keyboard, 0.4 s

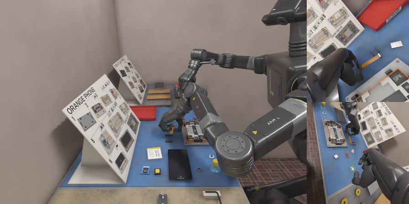R 176 363 1020, -1 100 -1, -74 -1 -68, 14, tips 17 26 106, 17 67 108, 6 43 74, -10 40 66, -22 39 60. L 56 457 768, 1 100 0, 98 -1 -20, 9, tips 18 -29 106, 18 -64 107, 6 -43 74, -10 -40 66, -21 -39 60. Base. Camera 470, -2 37 93, 100 5 0

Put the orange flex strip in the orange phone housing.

L> a1 f12
